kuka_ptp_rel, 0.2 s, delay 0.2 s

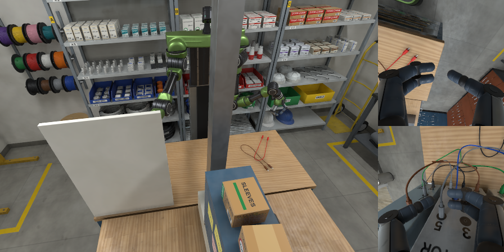R joints 24 61 48 -48 -80 -122, 714 -625 271, 1 -27 -96, -7 96 -27, 22, tips 0 -20 130, 12 19 131, -12 19 131. L joints 50 -4 137 -22 -96 -135, 304 520 152, 22 4 -97, -17 98 0, 22, tips 0 20 130, 12 -19 131, -12 -19 130. Torso joints 679. Base. Camera 1509 -315 1113, -78 9 -63, 14 99 -3

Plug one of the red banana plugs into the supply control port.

R: PTP_REL {A1 0.67, A2 -6.09, A3 12.70, A4 2.75, A5 -3.98, A6 1.50}
R: GRIP(21.3)
